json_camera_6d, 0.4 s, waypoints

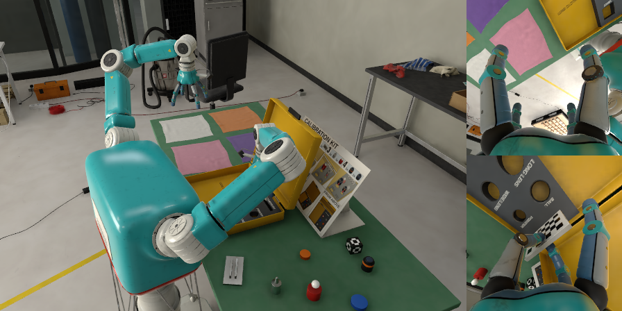R 109 101 1312, 0 83 56, 93 -20 30, 2, tips 0 -8 122, 75 0 122, 0 8 122, -75 0 122. L -173 -225 1401, 1 83 56, 52 47 -71, 126, tips 0 73 123, 73 0 123, 0 -73 123, -73 0 123. Base. Camera 952, -1 -83 -56
{"right": {"position": [0.109, 0.101, 1.312], "rotation": [-0.360, -0.523, 0.773, 0.933, -0.203, 0.298], "gripper": 0.002, "thumb": [0.000, -0.008, 0.122], "index": [0.075, 0.000, 0.122], "middle": [0.000, 0.008, 0.122], "ring": [-0.075, 0.000, 0.122]}, "left": {"position": [-0.173, -0.225, 1.401], "rotation": [0.855, -0.294, 0.427, 0.519, 0.473, -0.712], "gripper": 0.126, "thumb": [0.000, 0.073, 0.123], "index": [0.073, 0.000, 0.123], "middle": [0.000, -0.073, 0.123], "ring": [-0.073, 0.000, 0.123]}, "base": [0.000, 0.000, 0.000]}

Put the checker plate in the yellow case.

{"right": {"position": [0.131, 0.122, 1.331], "rotation": [-0.360, -0.523, 0.773, 0.933, -0.204, 0.297], "gripper": 0.000, "thumb": [0.000, 0.005, 0.114], "index": [0.075, 0.000, 0.122], "middle": [0.000, -0.010, 0.110], "ring": [-0.075, 0.000, 0.122]}, "left": {"position": [-0.172, -0.225, 1.401], "rotation": [0.855, -0.294, 0.427, 0.519, 0.473, -0.712], "gripper": 0.126, "thumb": [0.000, 0.073, 0.123], "index": [0.073, 0.000, 0.123], "middle": [0.000, -0.073, 0.123], "ring": [-0.073, 0.000, 0.123]}, "base": [0.000, 0.000, 0.000]}
